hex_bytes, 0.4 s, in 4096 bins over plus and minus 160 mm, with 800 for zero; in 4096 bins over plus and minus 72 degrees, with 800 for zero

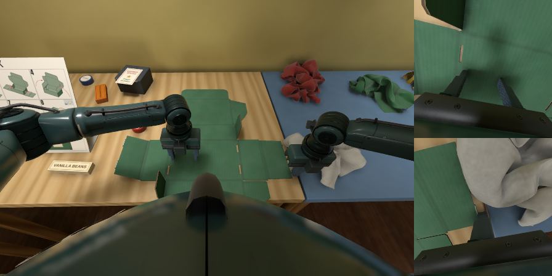R 281 516 269, 1 100 0, 100 -1 0, 0. L -75 513 325, 0 100 0, 100 0 -1, 67. Base. Head 0 52. Camera 528, 0 79 62, 100 0 0

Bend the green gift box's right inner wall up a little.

8027D2744800800800FFF80080080080080080062C800800800800800
